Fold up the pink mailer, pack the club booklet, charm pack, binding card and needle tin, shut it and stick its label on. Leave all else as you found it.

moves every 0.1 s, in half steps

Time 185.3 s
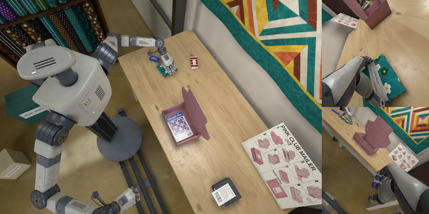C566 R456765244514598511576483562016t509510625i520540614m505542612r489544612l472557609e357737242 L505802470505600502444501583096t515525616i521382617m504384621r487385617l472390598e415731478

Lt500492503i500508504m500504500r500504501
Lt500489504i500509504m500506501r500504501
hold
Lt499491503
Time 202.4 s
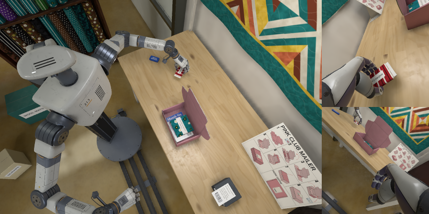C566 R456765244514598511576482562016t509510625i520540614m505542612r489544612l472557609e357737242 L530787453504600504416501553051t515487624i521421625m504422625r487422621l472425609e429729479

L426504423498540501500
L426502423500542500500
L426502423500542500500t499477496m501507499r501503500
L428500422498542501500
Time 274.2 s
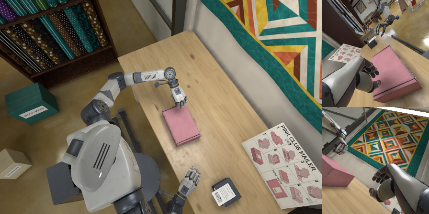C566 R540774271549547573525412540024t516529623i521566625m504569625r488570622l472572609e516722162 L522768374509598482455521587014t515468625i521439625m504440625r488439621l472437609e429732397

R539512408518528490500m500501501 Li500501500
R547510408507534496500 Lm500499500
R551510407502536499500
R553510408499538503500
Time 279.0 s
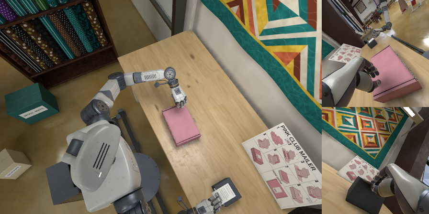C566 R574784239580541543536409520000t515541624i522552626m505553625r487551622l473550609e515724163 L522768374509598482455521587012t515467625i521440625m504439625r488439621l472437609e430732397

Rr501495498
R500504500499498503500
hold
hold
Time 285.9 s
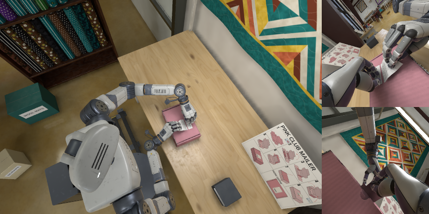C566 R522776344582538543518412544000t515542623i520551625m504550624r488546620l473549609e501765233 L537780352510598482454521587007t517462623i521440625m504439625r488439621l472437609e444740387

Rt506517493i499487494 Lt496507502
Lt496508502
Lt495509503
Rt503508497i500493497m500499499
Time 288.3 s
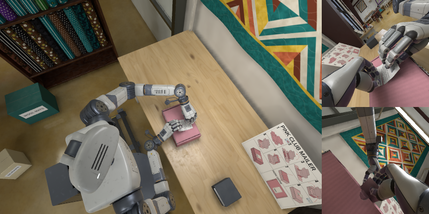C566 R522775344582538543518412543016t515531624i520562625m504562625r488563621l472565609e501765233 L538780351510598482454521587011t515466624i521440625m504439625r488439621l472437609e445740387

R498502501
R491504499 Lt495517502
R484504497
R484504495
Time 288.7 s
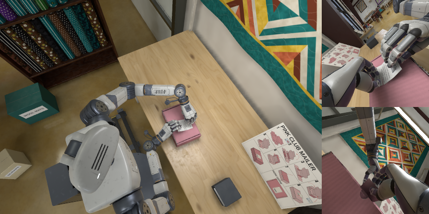C566 R520775343582538543518412543016t515531624i520562625m504562625r488563621l472565609e500765232 L538780351510598482454521587011t515466624i521440625m504439625r488439621l472437609e445740387

R481502493
R476502491e492504494
R474502489e492504494
R473502487e489504491
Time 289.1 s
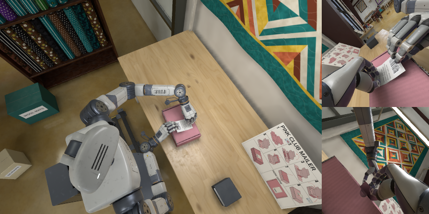C566 R515775341582537543518412543016t515531624i520562625m504562625r488563621l472565609e498766231 L538780351510598482454521587011t515466624i521440625m504439625r488439621l472437609e445740387

R478496477e490504480
R480486462e496502466
R490472440
R499464423 Lt496516503
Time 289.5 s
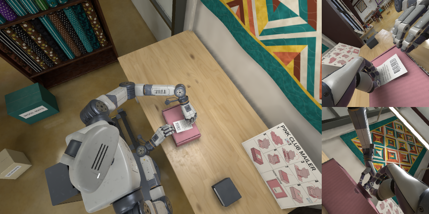C566 R510773335582538543518412543016t515531624i520562625m504562625r488563621l472565609e497766224 L538780351510598482454521587011t515466624i521440625m504439625r488439621l472437609e445740387

R513462406
R525466398
R534470395e537466396
R540472393e539456396
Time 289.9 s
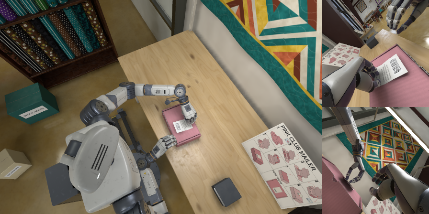C566 R513765314582538543518412544016t515531624i520562625m504562625r488563621l472565609e502762205 L538780351510598482454521587011t515466624i521440625m504439625r488439621l472437609e445740387

R540474393e537446396
R538476400e530442403
R526484435
R514494472
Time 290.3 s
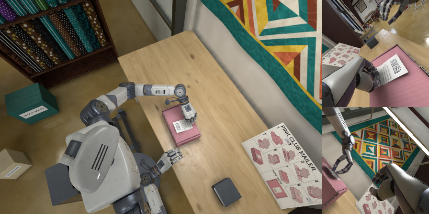C566 R519760296582538543518412544016t515531624i520562625m504562625r488563621l472565609e509751187 L538780351510598482454521587011t515466624i521440625m504439625r488439621l472437609e445740387

hold
hold
hold
L499510503
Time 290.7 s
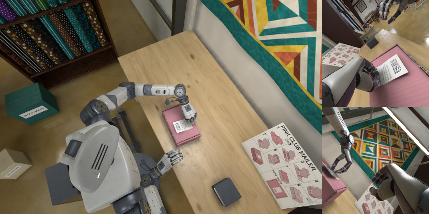C566 R519760294582538543518412543016t515531624i520562625m504562625r488563621l472565609e509751186 L538780351510598482454521587011t515466624i521440625m504439625r488439621l472437609e445740387

L496492501
L482482491t497516502
L466482477
L456488466t502493499
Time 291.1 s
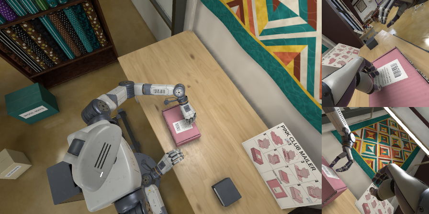C566 R520760295582538543518412544016t515531624i520562625m504562625r488563621l472565609e509751186 L535778349509598482454520587026t511481627i521440625m504439625r488439621l472437609e442740388

L459498469t503487498
L477514480t503487498
L491526492
R501502502 L499530498
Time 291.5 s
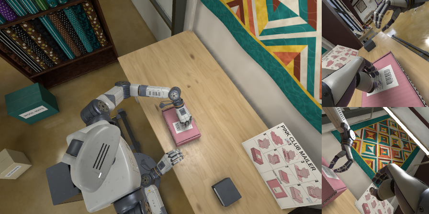C566 R520760294582538543518412543016t515531624i520562625m504562625r488563621l472565609e509751186 L529779345510598482454521587013t514468625i521440625m504439625r488439621l472437609e437742388

L500528500
L498522501
L499518498
L501502497t501502501
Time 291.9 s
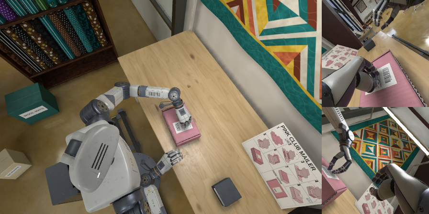C566 R519760294582538543518412543016t515531624i520562625m504562625r488563621l472565609e508751186 L529780345510598482454521587010t514465623i521440625m504439625r488439621l472437609e436742387

L499484496
L480476489t501502501
L459476481
L450492480
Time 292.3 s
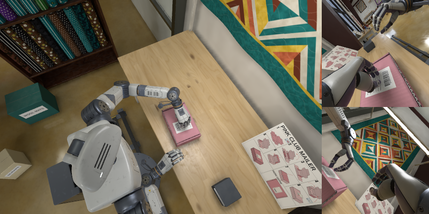C566 R520760295582538543518412543016t515531624i520562625m504562625r488563621l472565609e509751186 L526777343509598482454520587012t515467625i521440625m504439625r488439621l472437609e433741389

L460504485
L478518490t500499500
L492524496
L499528498
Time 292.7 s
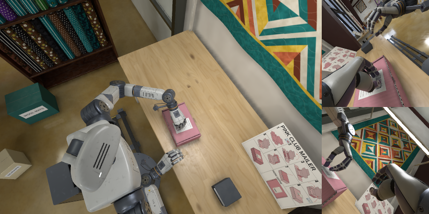C566 R520760295582538543518412544016t515531624i520562625m504562625r488563621l472565609e509751186 L520779341510598482454521587012t515467625i521440625m504439625r488439621l472437609e428742389

L500526500
L500520500
L499514498t500502500
L501492497
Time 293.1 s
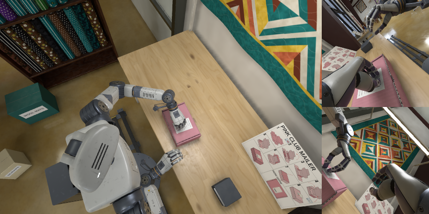C566 R519760294582538543518412543016t515531624i520562625m504562625r488563621l472565609e508751186 L520781342510598482454521587009t515464624i521440625m504439625r488439621l472437609e428742389

L498464501498498501500t500504501
L488442523497496499500
L470438551495492497500t500501500
L455454579494488495500t500499500
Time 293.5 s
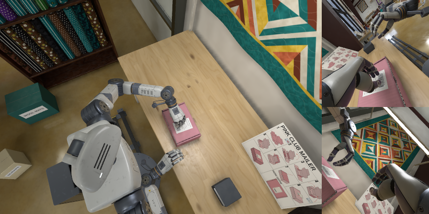C566 R520760294582538543518412543016t515531624i520562625m504562625r488563621l472565609e509751186 L518772345511598481452522585013t515468625i521440625m504439625r488439621l472437609e425738392

L447470592492484494500
L447478598492484494500
L445478599492484496500
L445478601492484496500e422438520
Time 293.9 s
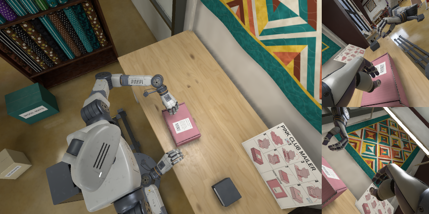C566 R520760295582538543518412544016t515531624i520562625m504562625r488563621l472565609e509751186 L509767361516596478445528579012t515467624i521440625m504439625r488439621l472437609e408729397

L443478599492484496500
L444478601494484495500
L447480594494484495500
L467488561
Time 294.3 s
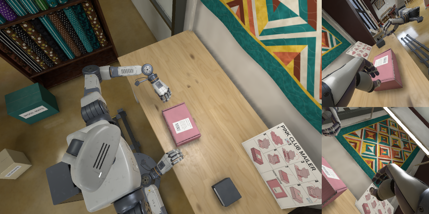C566 R520760295582538543518412544016t515531624i520562625m504562625r488563621l472565609e509751186 L498762381522594476438533571012t515467624i521440625m504439625r488439621l472437609e395717399

L487496525
hold
hold
hold
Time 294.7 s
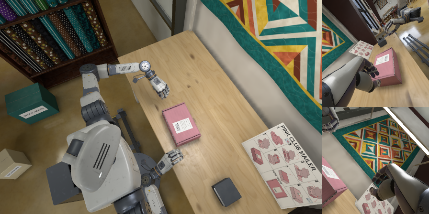C566 R520760294582538543518412543016t515531624i520562625m504562625r488563621l472565609e509751186 L496761386523594475436534569012t515467624i521440625m504439625r488439621l472437609e393715399

Rt500487500i501513500m500514500r500513500l500512500 Lt500512500i500488500m500488500r500490500l500490500
Rt500486500i501514500m500515500r500514500l500513500 Lt500517500i500483500m500485500r500483500l500488501
Rl500512500 Lm500486500l500488500
Ri500505500r500505500 Lr500492500l500491499
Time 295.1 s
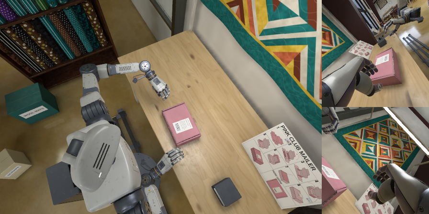C566 R520760295582538543518412544042t515518624i521575625m504576625r488576621l472577609e509751186 L496761386523594475436534569040t515481625i521425625m504426625r488425622l472426610e393715399

hold
hold
hold
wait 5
R497498499
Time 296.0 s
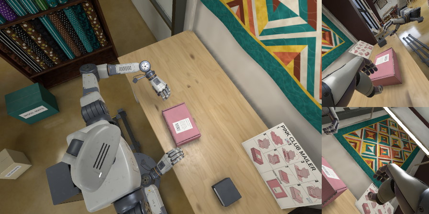C566 R520760295582538543518412543045t515517624i521577625m504577625r488577621l472579609e509751186 L496761386523594475436534569045t515484624i521423625m504423625r488423622l472420609e393715399

R495498497
hold
hold
hold
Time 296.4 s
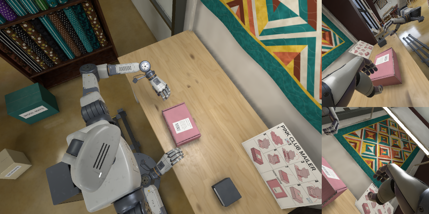C566 R519760294582538543518412544045t515517624i521577625m504577625r488577621l472579609e508751186 L496761386523594475436534569045t515484624i521423625m504423625r488423622l472420609e393715399

hold
hold
hold
hold
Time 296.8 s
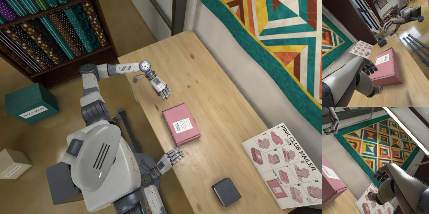C566 R519760294582538543518412544045t515517624i521577625m504577625r488577621l472579609e508751186 L496761386523594475436534569045t515484624i521423625m504423625r488423622l472420609e393715399

hold
hold
hold
hold
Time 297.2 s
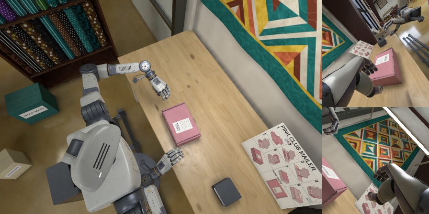C566 R519760294582538543518412544045t515517624i521577625m504577625r488577621l472579609e508751186 L496761386523594475436534569045t515484624i521423625m504423625r488423622l472420609e393715399

done
